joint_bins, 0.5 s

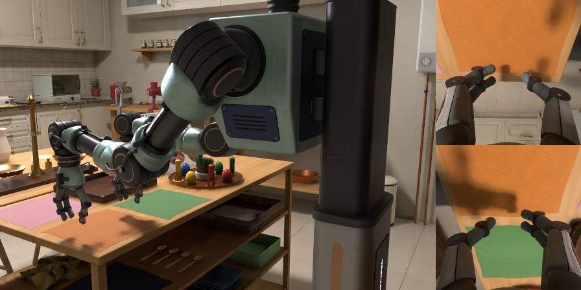R joints 43 -14 57 -8 -100 8, 619 -106 826, 0 4 -100, 100 1 0, 43, tips 0 -31 145, 12 29 146, -12 29 147. L joints 43 -14 58 -8 -100 8, 619 106 827, 0 -4 -100, -100 0 0, 44, tips 0 31 146, 12 -30 146, -12 -30 146. Torso joints 691. Base. Camera -322 814 1226, 54 -82 -18, -84 -55 0

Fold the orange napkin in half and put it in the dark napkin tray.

130 129 102 130 152 131 87 128 128 128 128 128 128 128 128 128 128 130 104 130 151 132 88 128 128 128 128 128 128 128 128 128 128 128 128 128
